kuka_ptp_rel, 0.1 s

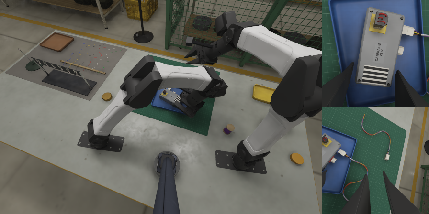R joints 22 12 92 45 67 95, 426 -34 183, 29 55 -78, 84 25 49, 26. L joints 64 45 67 77 107 -51, 307 -15 33, 20 27 -94, 89 -45 6, 71. Camera -93 10 627, 50 7 -86, 14 -99 0

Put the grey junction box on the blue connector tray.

L: PTP_REL {A1 0.52, A2 -2.30, A3 -0.69, A4 0.31, A5 0.00, A6 0.44}
